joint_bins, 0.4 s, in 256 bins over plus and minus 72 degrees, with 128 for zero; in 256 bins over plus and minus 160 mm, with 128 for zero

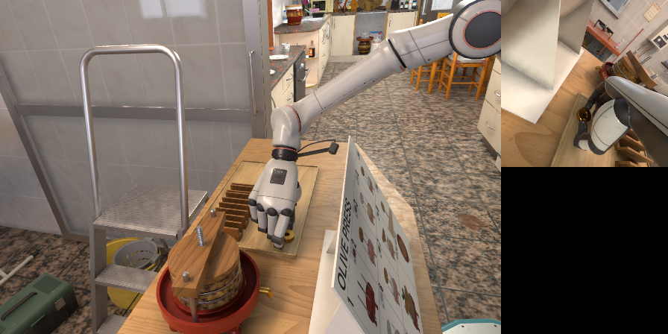R joints -3 53 73 24 74 -135, 697 176 5, 1 3 -100, -5 100 3, 17, tips 24 41 154, 24 96 156, 8 62 103, -14 57 91, -30 56 82. Torso joints 557. Base. Camera 481 781 555, 39 -79 -47, -91 -40 -7

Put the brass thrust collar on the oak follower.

128 128 128 128 128 128 1 128 130 127 129 126 128 129 128 124 128 128 124 128 129 125 128 128 128 128
